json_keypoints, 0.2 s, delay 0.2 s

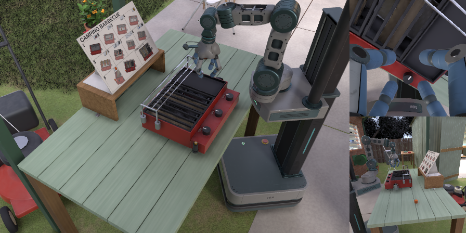R 413 4 273, 1 1 -100, -71 -70 -1, 54, tips 0 -37 157, 36 0 158, 0 36 157, -36 0 158. Base. Camera 658 1142 1167, -6 -69 -72, -100 10 -1
{"arm": {"points": [411.9, 2.6, 393.0, 438.8, 29.6, 273.3, 386.3, -22.2, 272.6], "thumb": [0.0, -36.7, 157.2], "index": [36.4, 0.0, 157.6], "middle": [0.0, 36.1, 157.4], "ring": [-36.4, 0.0, 157.7]}, "base": [0.0, 0.0, 0.000]}

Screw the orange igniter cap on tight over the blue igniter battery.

{"arm": {"points": [389.6, -97.4, 390.2, 421.3, -78.3, 270.2, 358.2, -116.6, 270.1], "thumb": [0.0, -36.8, 157.2], "index": [36.5, 0.0, 157.6], "middle": [0.0, 36.2, 157.3], "ring": [-36.5, 0.0, 157.6]}}
